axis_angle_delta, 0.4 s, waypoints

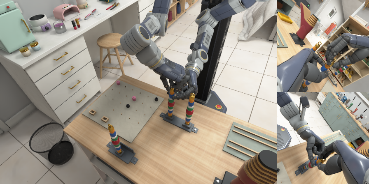R 560 47 194, 0 0 -100, -48 88 0, 10, tips 15 33 124, 24 57 125, 7 59 126, -10 40 63, -21 39 57. L 556 49 155, 85 -50 -17, -51 -86 0, 6, tips 15 -33 124, 15 -62 125, 7 -45 63, -10 -43 56, -22 -42 51. Base. Camera 992 237 652, -55 -45 -71, -55 83 -9

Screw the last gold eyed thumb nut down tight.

right position: -0.1 0.0 -0.1; rotation: 0.00 0.00 -1.00 41.4; gripper: 0.0; thumb: 0.1 1.3 -0.4; index: -0.1 -0.5 -0.2; middle: -0.1 -0.9 -0.4; ring: 0.0 0.0 -0.4; little: 0.1 0.1 -0.3
left position: 0.0 0.0 0.0; gripper: 0.0; thumb: 0.1 -1.3 -0.4; index: 0.2 1.3 -0.4; middle: 0.0 0.0 0.0; ring: 0.0 0.1 0.0; little: 0.0 0.0 0.0
base: 0.0 0.0 0.0
